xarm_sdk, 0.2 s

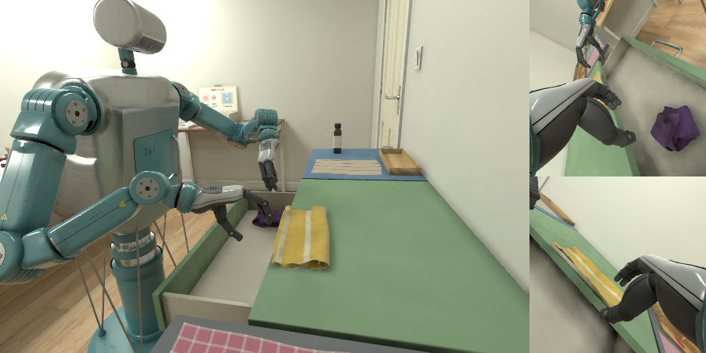R 506 -210 839, 49 18 -85, 81 26 52, 60, tips 15 9 124, 22 84 125, 4 85 125. L 486 105 829, 25 0 -97, -6 100 -2, 60, tips 15 -9 124, 21 -84 125, 4 -84 125. Base. Camera 685 -750 1132, -24 92 -30, 97 24 -6
right.set_servo_cartesian([506.3, -209.6, 839.4, 148.5, -1.1, 108.3])
right.set_gripper_position(533)
right.move_thumb(15.3, 9.2, 124.5)
right.move_index(21.5, 84.1, 125.1)
right.move_middle(3.9, 84.7, 125.4)
left.set_servo_cartesian([485.7, 104.7, 828.9, -178.9, 14.2, -176.4])
left.set_gripper_position(530)
left.move_thumb(15.3, -9.2, 124.3)
left.move_index(21.2, -83.7, 125.3)
left.move_middle(4.0, -84.3, 125.5)
base.move(0.0, 0.0, 0.0)

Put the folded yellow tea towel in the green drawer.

right.set_servo_cartesian([533.4, -219.9, 841.4, 156.3, -0.6, 104.2])
right.set_gripper_position(535)
right.move_index(21.5, 84.3, 125.1)
right.move_middle(4.5, 84.4, 125.8)
left.set_servo_cartesian([498.8, 83.0, 844.9, -176.3, 13.9, -168.3])
left.move_thumb(14.7, -9.1, 123.6)
left.move_middle(4.1, -83.9, 125.5)
base.move(0.1, -0.1, 0.0)
